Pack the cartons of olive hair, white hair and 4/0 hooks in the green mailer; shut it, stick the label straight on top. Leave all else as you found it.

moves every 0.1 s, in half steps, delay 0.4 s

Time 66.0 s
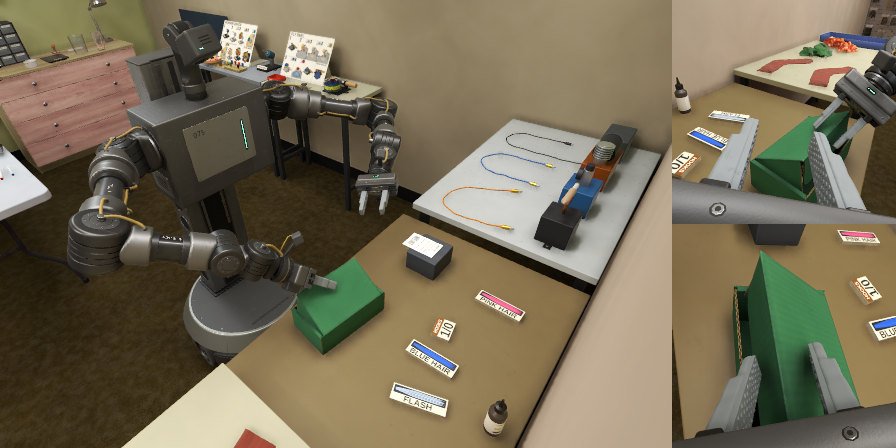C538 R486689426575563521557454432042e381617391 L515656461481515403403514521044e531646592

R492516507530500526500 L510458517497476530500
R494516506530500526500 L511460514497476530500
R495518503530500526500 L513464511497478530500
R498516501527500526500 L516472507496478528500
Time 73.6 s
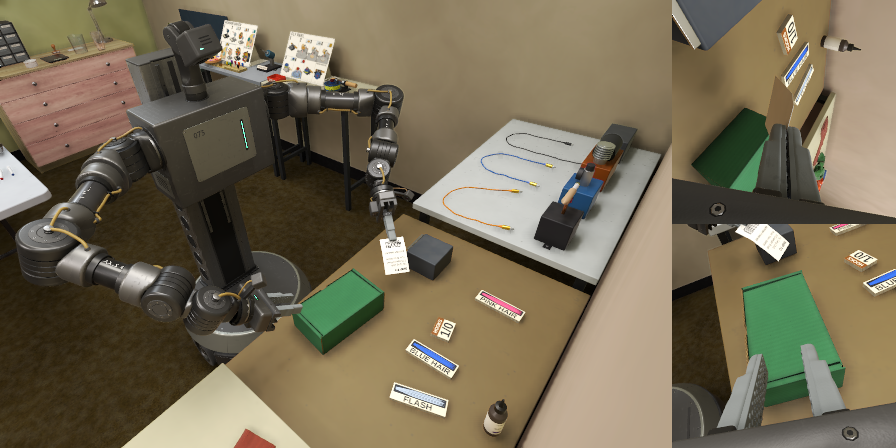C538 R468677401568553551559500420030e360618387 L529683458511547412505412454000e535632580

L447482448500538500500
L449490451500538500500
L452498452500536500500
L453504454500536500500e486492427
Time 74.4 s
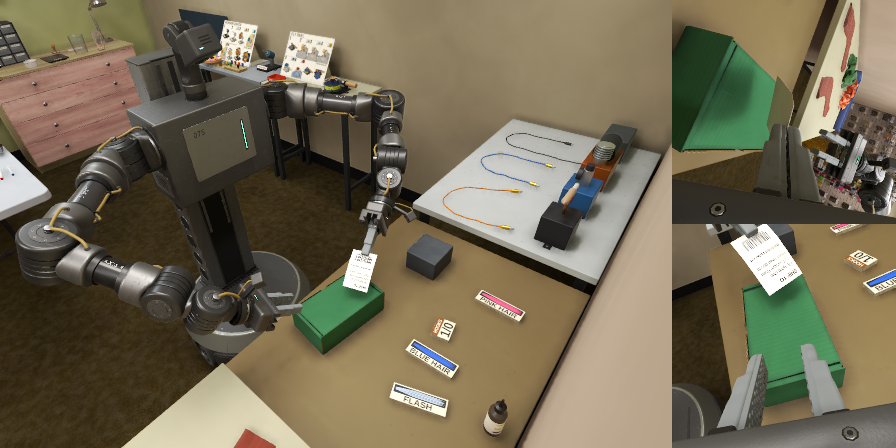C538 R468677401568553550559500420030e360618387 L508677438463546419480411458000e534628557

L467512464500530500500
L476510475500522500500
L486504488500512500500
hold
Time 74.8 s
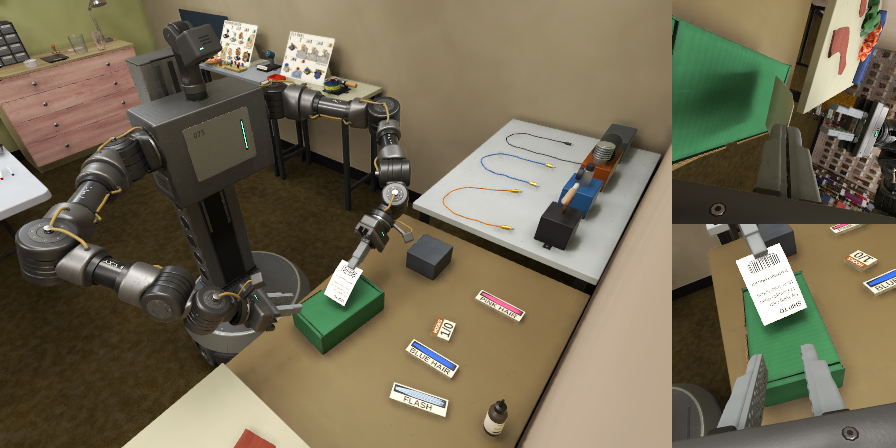C538 R468677401568553550559500420030e360618387 L500678429444547431470412464000e529627540

hold
hold
R510508508498498501494 L503516501
R522516517496496505500 L505532504
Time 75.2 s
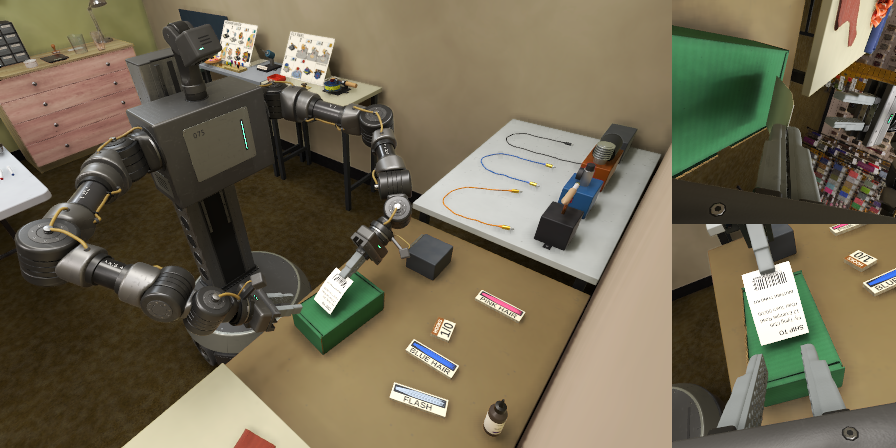C538 R468677401568553551559500420030e360618387 L495680424433547442465412469000e523628527

R536528529492494510500 L507542508
R549534538490492511500 L510540508
R554540542490492511500 L510538508
R551542542492492510500 L510534508
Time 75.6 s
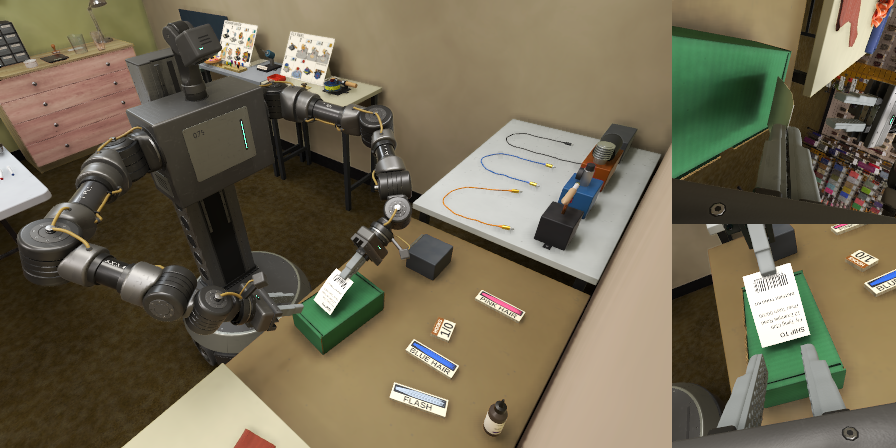C538 R468678402568553551560500420030e361618387 L495681424433547442465412470000e523628527

R543542537495496508500 L507530508
R535538530498498504500 L506524506
R521534520 L503516505
R514534512
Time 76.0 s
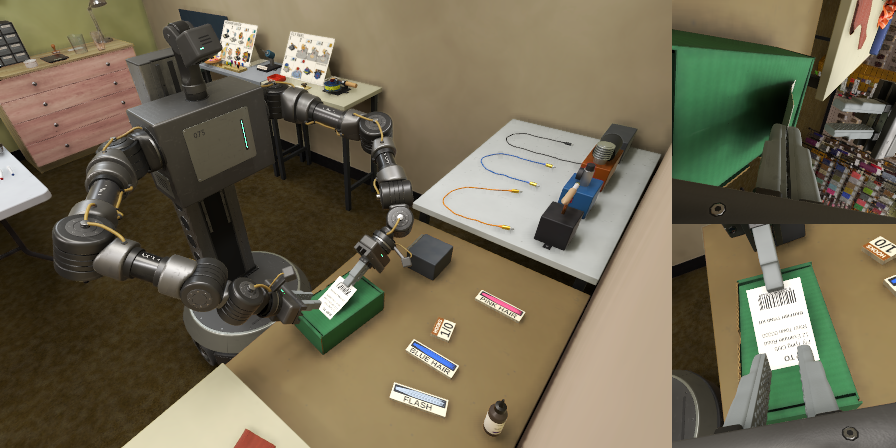C538 R479686410560562551565500424024e375618389 L497691425433547442465412470000e522634527

R508530505
R502526503 L500498500502500499514
R500514500
L500498500500500500500
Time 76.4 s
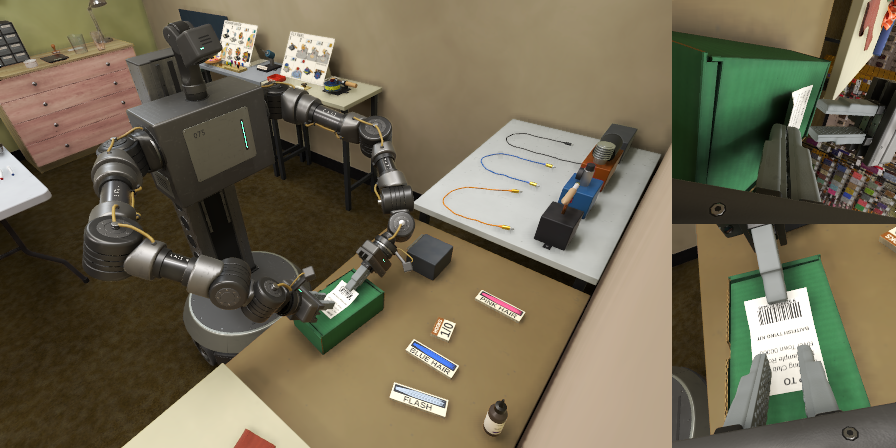C538 R485694416557564551566500425024e385622393 L498695426433547442465412469000e522637527

hold
L503500501
L513496511
L530488522500500500526
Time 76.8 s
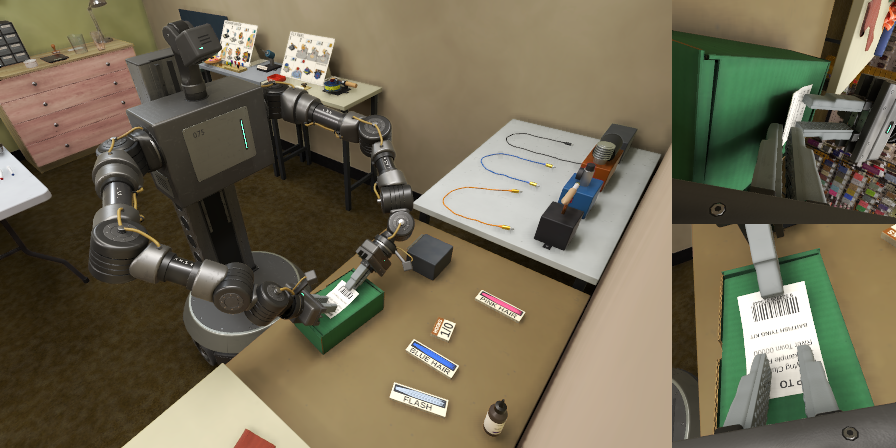C538 R486697417558564551566499425024e387625393 L498695427434547442464412469012e522636527

L550478540
R498510501 L564472555
R502498503 L574466565
R508486509 L574460565
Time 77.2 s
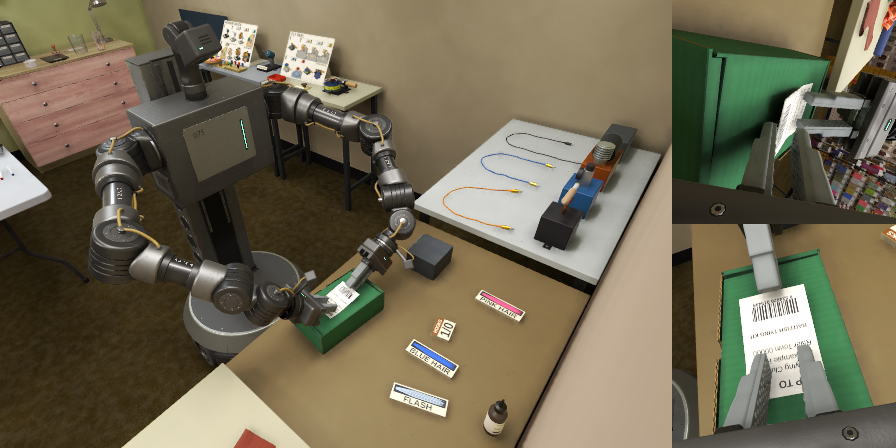C538 R486697416558563551566499425024e387625393 L500694428434547442464412469021e523636528

R523484523 L576458564
R533492531 L571460563
R527512526 L556468550
R516524511 L541480536
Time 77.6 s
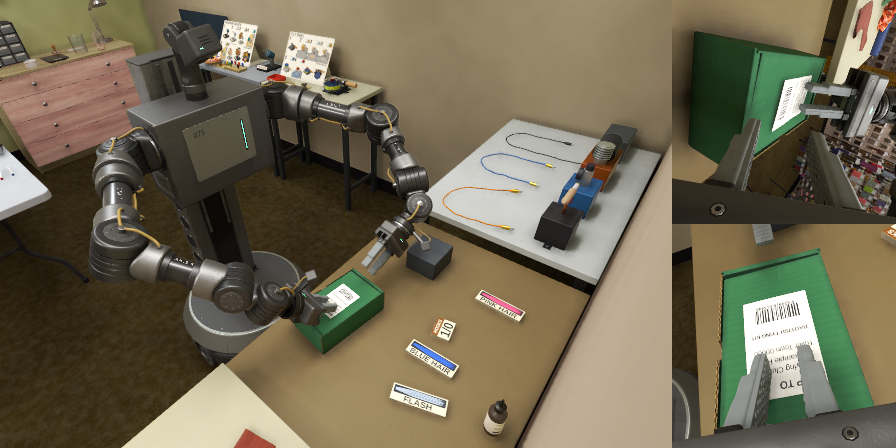C538 R487697417558564551566500425024e387625393 L513688440434547442465412469040e528631538

R505520504 L519488516
R498510501
R501498502
R510486508
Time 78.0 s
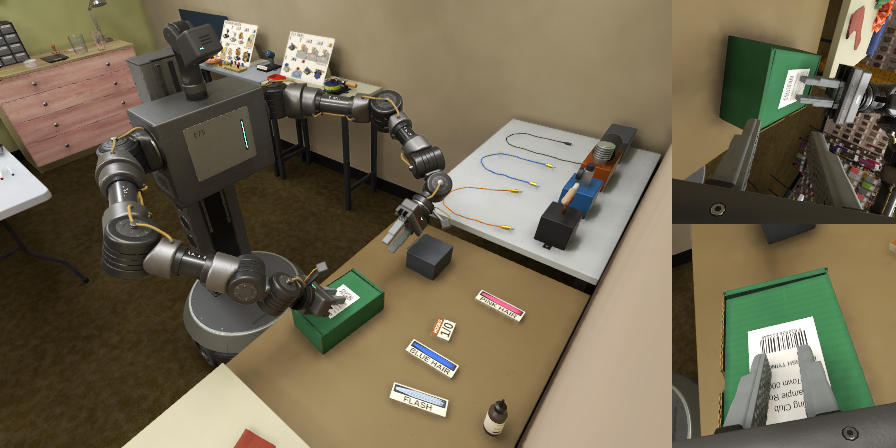C538 R492697422557564551566500425024e392625395 L526680452434547442465412469040e532625547

R525484522
R533492531
R527512526
R514526512
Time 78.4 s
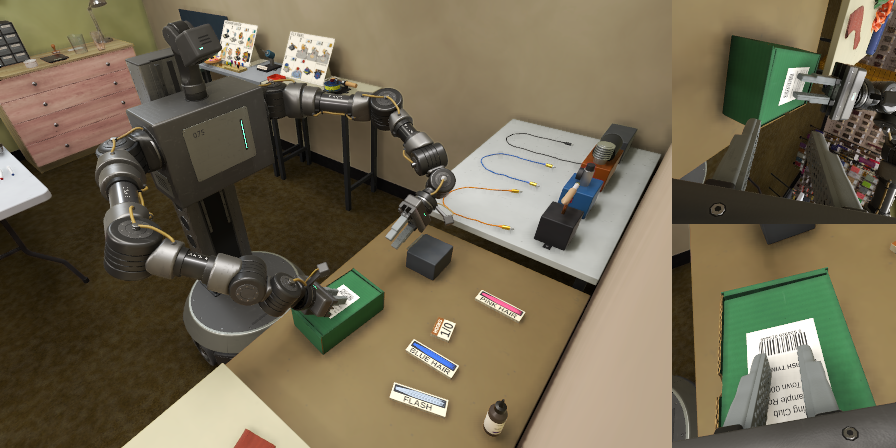C538 R493697422558564551566500425024e393626396 L528679453434547442464412469040e532624548

R505520504
hold
hold
R499512498
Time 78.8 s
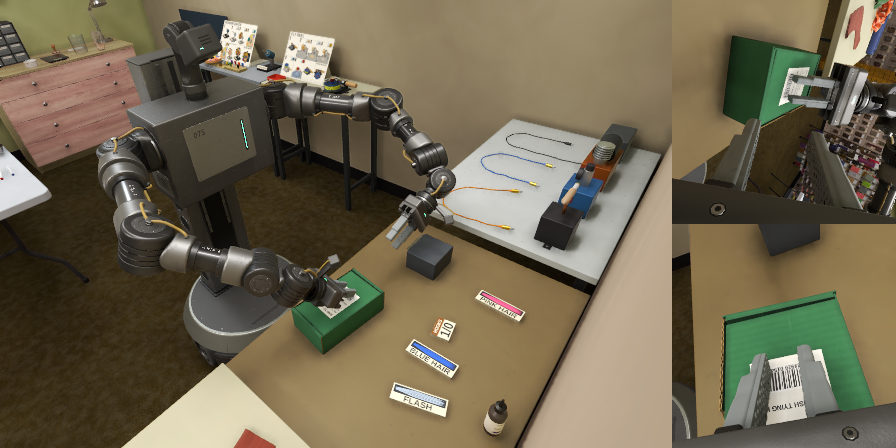C538 R499697428557564551566500425024e398626399 L528679453434547442465412469040e532624548

L502502499
hold
R497510499
R496496498
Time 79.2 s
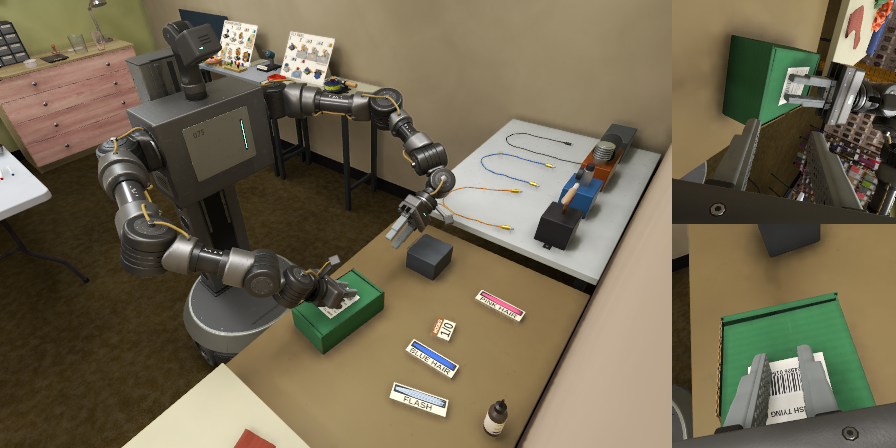C538 R499697428558564551566499425024e399627399 L528679453434547442464412469040e532624548

R490478492499500503516
R475458478
R456452461
R438460448
R430472439
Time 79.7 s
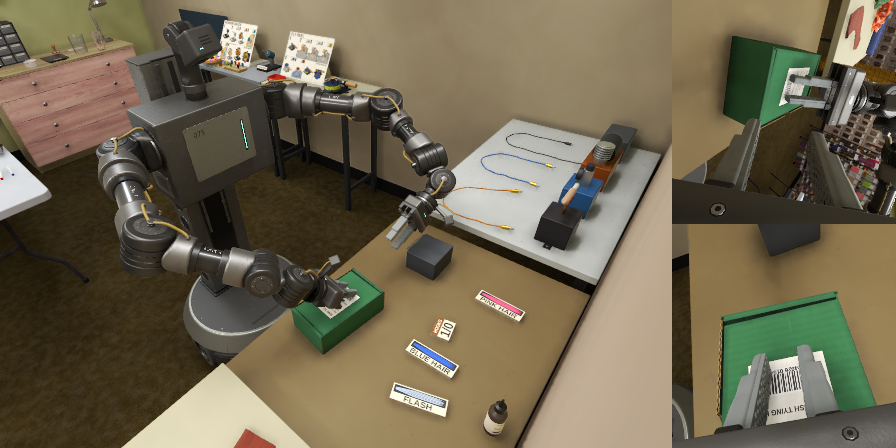C538 R499696428558564551566500425024e399627399 L528679453434547442465412469040e532624548

R428476436
R426478435
R427476437e432472480
R427478437
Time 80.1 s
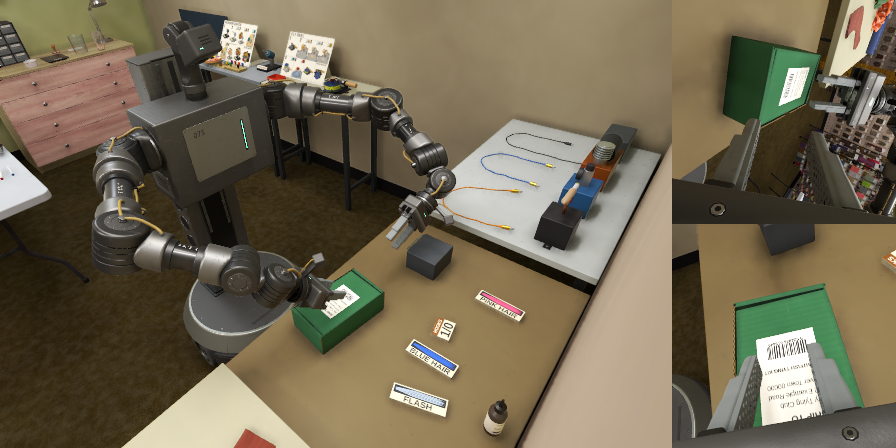C538 R489688419558564550566500425040e390620394 L528679453434547442465412469040e532624548

R429478437
R434480442
R449482454
R465488470
